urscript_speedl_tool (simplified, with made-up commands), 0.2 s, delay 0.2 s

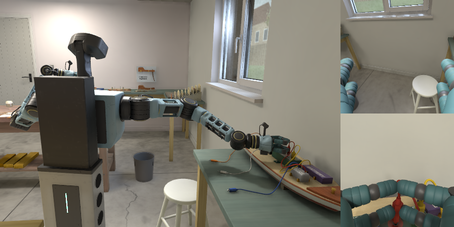R 525 333 912, 98 0 -22, -22 -10 -97, 0, tips 19 -6 108, 19 6 108, -19 10 110, -19 -10 110. L -508 106 1398, 88 23 42, 41 10 -91, 112, tips 19 66 131, 19 -66 131, -19 -66 131, -19 66 131. Camera 476, 0 22 98, 100 -2 0

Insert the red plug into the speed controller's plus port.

right: speedl(in_tool([-0.007, -0.001, -0.002, 0.00, 0.00, 0.00]), a=5)
right: rq_move(255)
right: set_thumb([0.000, 0.000, 0.000])
right: set_index([0.000, 0.000, 0.000])
right: set_middle([0.000, 0.000, 0.000])
right: set_ring([0.000, 0.000, 0.000])
left: speedl(in_tool([-0.001, -0.001, -0.001, 0.00, 0.00, 0.00]), a=5)
left: rq_move(0)
left: set_thumb([0.000, 0.000, 0.000])
left: set_index([0.000, 0.000, 0.000])
left: set_middle([0.000, 0.000, 0.000])
left: set_ring([0.000, 0.000, 0.000])
